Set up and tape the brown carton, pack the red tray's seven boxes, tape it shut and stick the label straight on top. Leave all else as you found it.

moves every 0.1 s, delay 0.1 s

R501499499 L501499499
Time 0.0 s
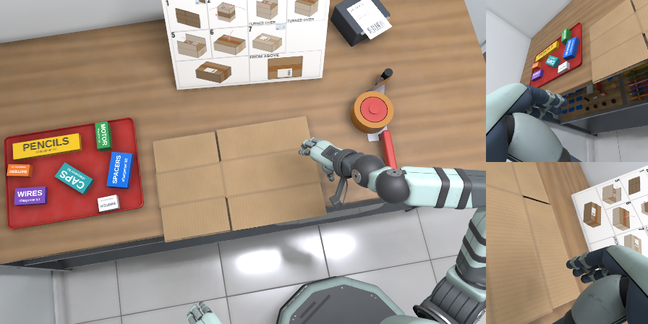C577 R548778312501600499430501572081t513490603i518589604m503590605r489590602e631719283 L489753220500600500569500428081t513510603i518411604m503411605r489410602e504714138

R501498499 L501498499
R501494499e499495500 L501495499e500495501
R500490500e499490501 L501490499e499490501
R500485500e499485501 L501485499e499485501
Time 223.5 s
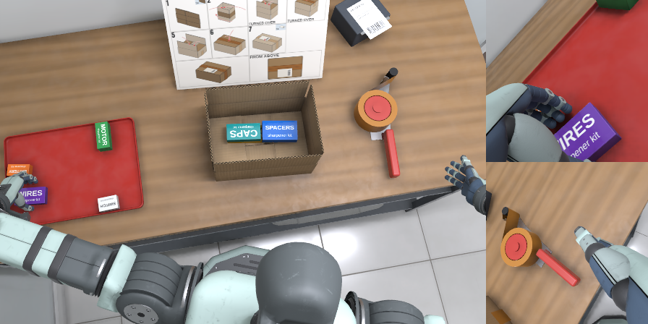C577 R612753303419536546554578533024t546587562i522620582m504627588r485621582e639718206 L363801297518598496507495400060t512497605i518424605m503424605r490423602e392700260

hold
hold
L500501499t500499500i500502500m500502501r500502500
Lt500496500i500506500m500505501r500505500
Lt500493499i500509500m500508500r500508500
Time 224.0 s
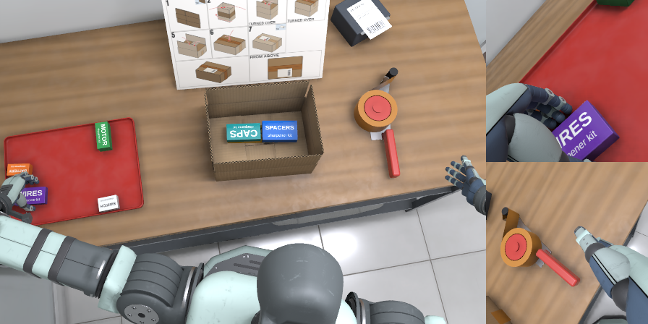C577 R612753303419536546553578533024t546587562i522620582m504627588r485621582e639718206 L363802298517598497508495400059t512496605i518425605m503425605r490424602e391702260

Lt500490500i500511500m500511500r499510500
Lt500489500i500511500m500512500r499511500
Lt500490500i500505500m500507500r500505500
Lt500499500i500501500m500499500r500505500
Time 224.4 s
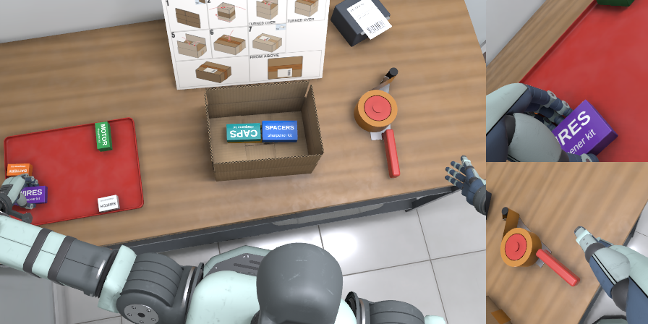C577 R612753303419536546554578533024t546587562i522620582m504627588r485621582e639718206 L363803298517598497507495400042t512489605i518435605m503435605r489435602e391702260

Lt501493499i499503500m500499500r500501500
Lt501487498i499506499m500502499
Lt501485498i499508499r500502500
Lt500484497i500510498m500505499
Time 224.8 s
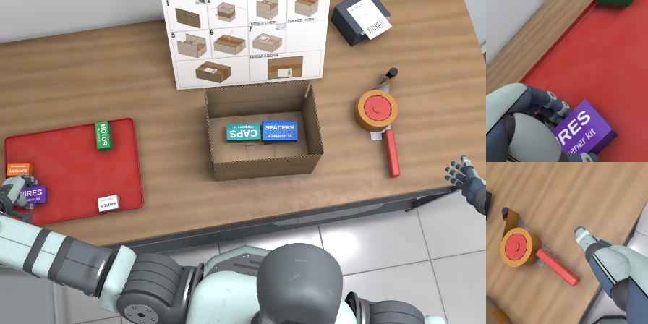C577 R612753303419536546553578533024t546587562i522620582m504627588r485621582e639718206 L363803298517598497507495400040t513488604i518435605m503435605r489436603e391702260

Lt500485498
Lm500505500
Lm500504500r501503499
hold
L501499498
L503490499
Rm500502497 L506479501r500501500
L508473503
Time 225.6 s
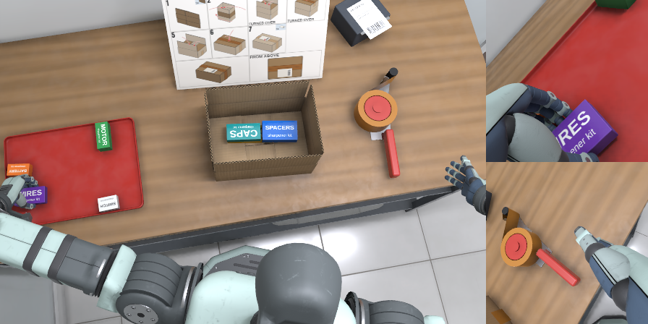C577 R612753303419536546554578533024t546587562i522620582m504627588r485621582e639718206 L364801297517598496508495400040t513488605i518436605m503436605r490436602e392700260

L511472504
L522469508
Rm500502497 L535467512499501500500
L542466515498502500500e529457520
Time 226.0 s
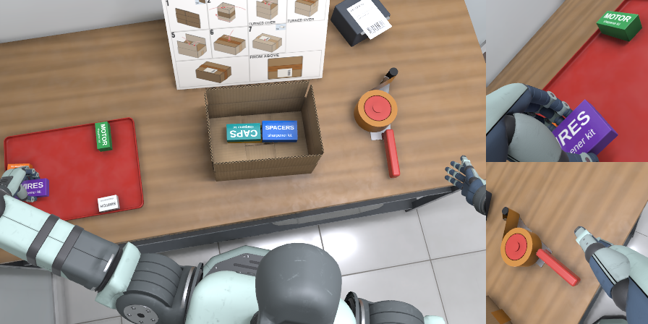C577 R612753303419536546554578533024t546587562i522620582m504627588r485621582e639718206 L371788300517598496508495400040t513488605i518436605m503436605r490436602e397688267

L544465516
L543465515499501499500
L544467515498501499500
L548473517498502499500t499484497i500508499
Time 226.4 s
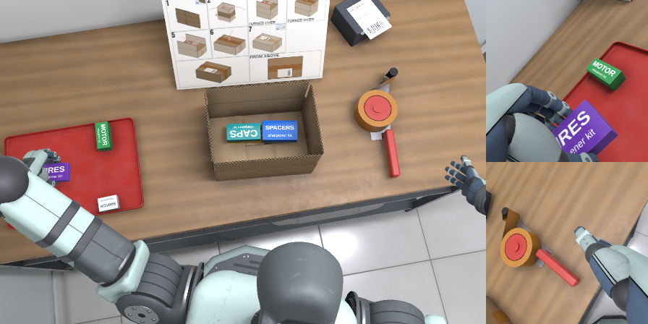C577 R612753303419536546554578533024t546587562i522620582m504627589r485621582e639718206 L390773307517598493506492400040t513488605i518436605m503436605r490436602e410671275

L552479519
L554482520499501500500
L555482520498501500500
L556482520498501499500
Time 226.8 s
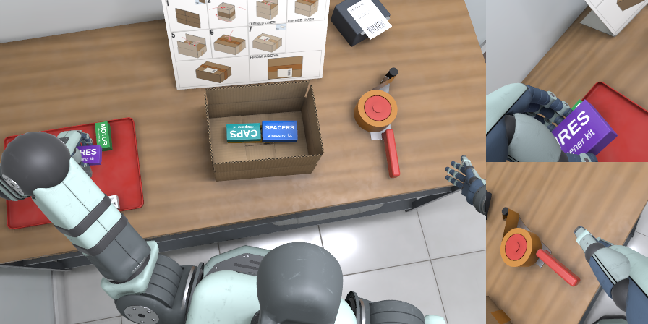C577 R612753303419536546554578533024t546587562i522620582m504627589r485621582e639718206 L410765315517598491504490401040t512488604i518435605m503435605r490435602e428658280

L555482520499501499500
L555483520499502500500
L555484520
L555485520499501499500
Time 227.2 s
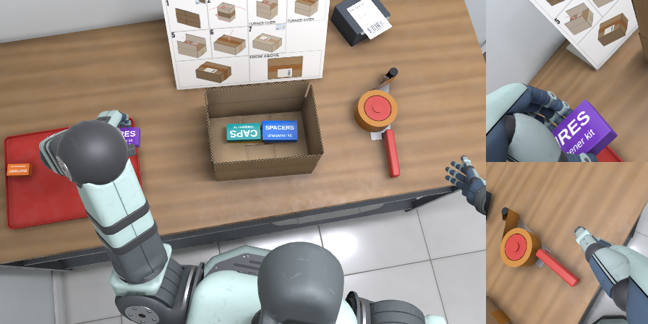C577 R612753303419536546554578533024t546587562i522620582m504627589r485621582e639718206 L437757324517598487502487401040t512488604i518435605m503435605r490435602e450651282

L555485520499501499500
L555485520499501499500t501485498i500509499
L555486519499501499500
L558491513e537501488
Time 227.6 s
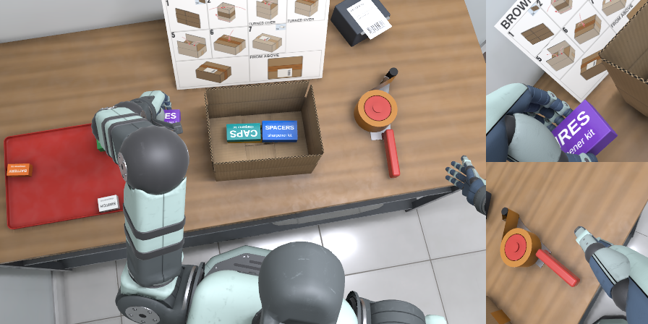C577 R612753303419536546553578533024t546587562i522620582m504627589r485621582e639718206 L458752332517597485500485401040t512488604i518435605m503435605r490435602e471649279

L562496507e523497485
L564498504e509495487
L564498504500501499500e501496493
L563498504e499500500
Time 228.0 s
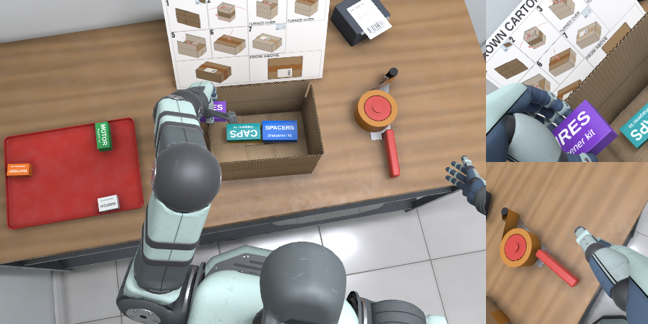C577 R612753303419536546553578533024t546587562i522620582m504627589r485621582e639718206 L488749336517597484500484401040t512488604i518436606m503435605r490435602e482647273

L564498505e501504506
L564498504499500500500e507508510
L562501503e512513514
L552516502e516521520
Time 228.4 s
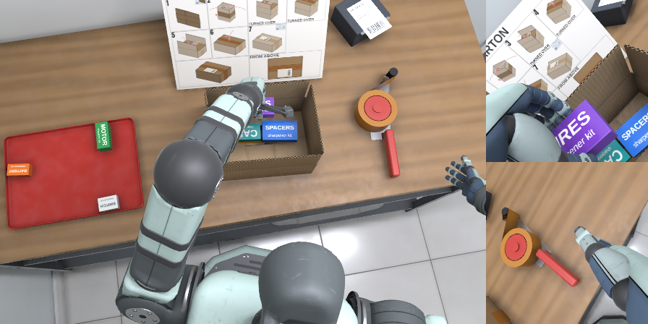C577 R612753303419536546553578533024t546587562i522620582m504627589r485621582e639718206 L515749339517597483499483402040t512488604i518436606m503435605r490435602e483649274

L538533501e516528528
L520548501e511534533
L505556501e506538535
L498560499e504542533
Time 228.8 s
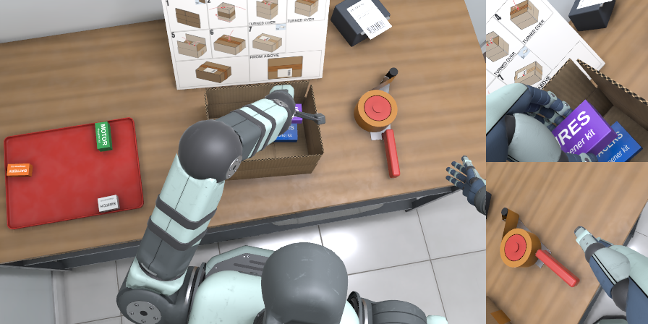C577 R612753303419536546553578533024t546587562i522620582m504627588r485621582e639718206 L529762340516597483499483402040t512488604i518436606m503435605r490435602e488659285

L497557499e502544530
L498543498e503535521
L498526498
L499517499
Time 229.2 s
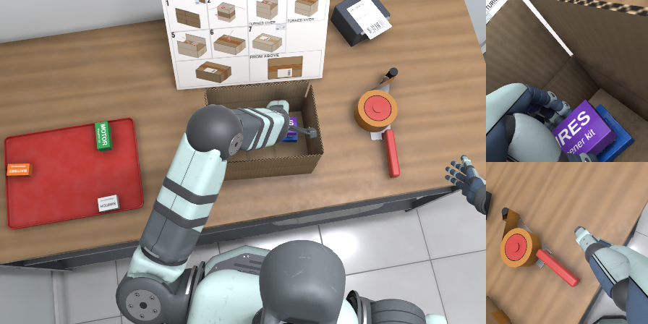C577 R612753303419536546553578533024t546587562i522620582m504627588r485621582e639718206 L529786340517597483499483402040t512488604i518436606m503435605r490435602e489676297

L499515499
L498509499
hold
hold
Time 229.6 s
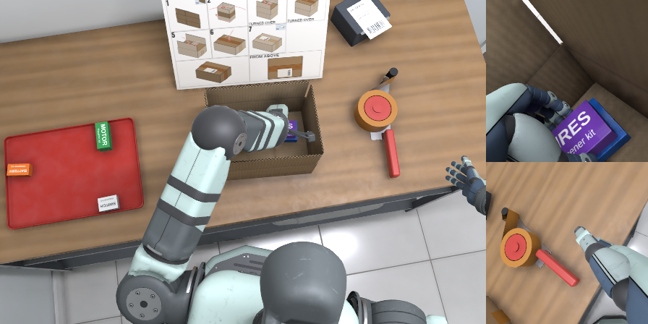C577 R612753303419536546553578533024t546587562i522620582m504627588r485621582e639718206 L529791340517597483499483401040t512488604i518436606m503436605r490435602e490681299

Lt501488499i500506499m500503499
Lt500496500i500502500m500501500r500501500
Lt500501500i500499500m500499500r500499500
L499500499
Li500499500m500498500r500498500
